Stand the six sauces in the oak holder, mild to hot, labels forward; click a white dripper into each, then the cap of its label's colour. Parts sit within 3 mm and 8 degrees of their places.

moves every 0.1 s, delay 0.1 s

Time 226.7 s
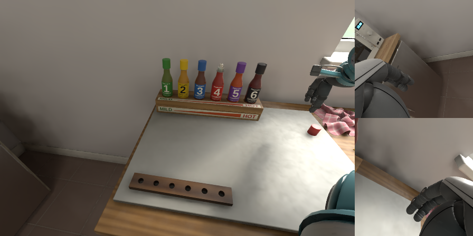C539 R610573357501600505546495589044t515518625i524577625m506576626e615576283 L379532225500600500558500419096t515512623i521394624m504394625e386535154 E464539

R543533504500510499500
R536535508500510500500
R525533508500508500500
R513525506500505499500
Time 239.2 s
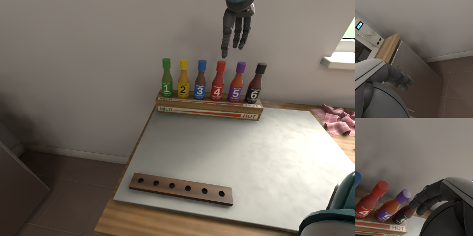C539 R538531364503600505563494577070t515505625i524589625m506589625e585499310 L379532225500600500558500419096t515512623i521394624m504394625e386535154 E464539

hold
hold
hold
hold
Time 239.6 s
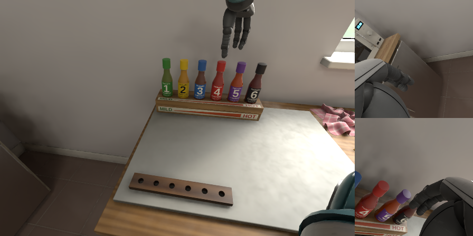C539 R538531364503600505563494577070t515505625i524589625m506589625e584499310 L379532225500600500558500419096t515512623i521394624m504394625e386535154 E464539

done
